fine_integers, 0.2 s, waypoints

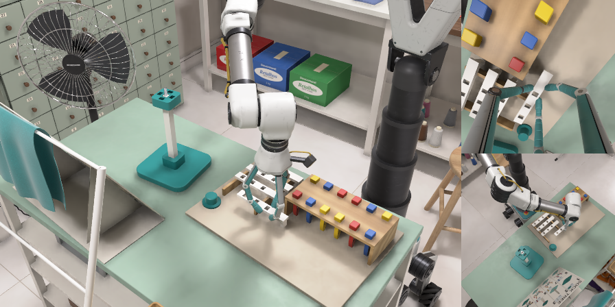R 584 -5 52, 1 -4 -100, 99 11 0, 27, tips 0 -17 200, 17 12 200, -18 12 200. Base. Camera 1234 598 907, -52 -60 -61, -74 67 -2
58435,-510,5215,20711,23155,-446,2691,0,-1739,20001,1724,1195,19959,-1755,1189,20029,0,0,0

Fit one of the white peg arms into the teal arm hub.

58265,-1605,11197,21424,22529,-464,1250,0,169,19342,849,-202,19507,-726,-262,19555,12,-5,1
